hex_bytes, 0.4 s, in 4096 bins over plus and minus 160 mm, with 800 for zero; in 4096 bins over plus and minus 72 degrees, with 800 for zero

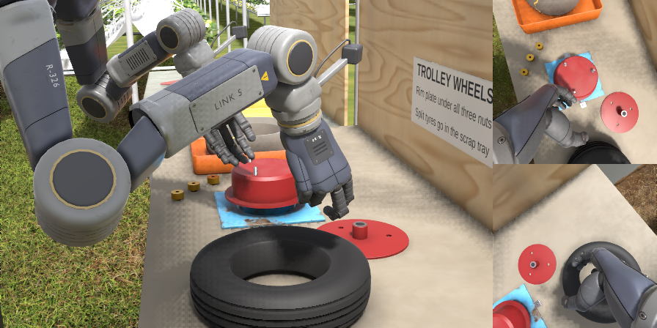R 95 302 873, -9 66 74, 53 66 -53, 64, tips 15 7 124, 23 86 125, 7 86 125, -10 41 66, -22 39 59. L -7 298 1101, 53 67 -53, 9 -66 -75, 65, tips 15 -7 124, 21 -87 125, 4 -87 125, -13 -87 122, -27 -85 110. Base. Camera 457, -1 29 96, 100 3 0

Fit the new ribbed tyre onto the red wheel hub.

4D5A3150F7DE84F8505408008008008008008008008008008008008008008008005BFAAFA627CF7B3850547800800800800800800800800800800800800800800800800800800
